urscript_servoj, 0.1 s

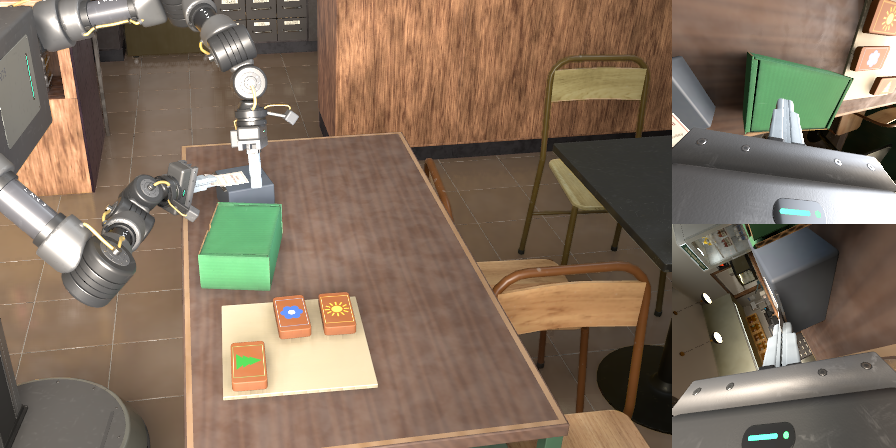R joints 50 20 -96 112 23 -38 -36, 489 107 944, 59 77 -23, -24 -9 -97, 0. L joints 104 4 -112 74 -52 21 -15, 607 -29 1010, 6 -34 -94, -7 -94 34, 0. Torso joints 758. Base. Camera 742 -1603 1824, 2 86 -50, 100 -2 0
servoj([0.8754, 0.3452, -1.6773, 1.9473, 0.3970, -0.6613, -0.6270]) # right
rq_move(254) # right
servoj([1.8160, 0.0643, -1.9467, 1.2949, -0.9113, 0.3701, -0.2702]) # left
rq_move(255) # left
set_torso([0.758])
set_base([0.000, 0.000, 0.0000])

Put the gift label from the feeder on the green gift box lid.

servoj([0.8745, 0.3448, -1.6774, 1.9466, 0.3989, -0.6619, -0.6293]) # right
rq_move(255) # right
rq_move(254) # left
set_base([0.000, 0.000, -0.0002])
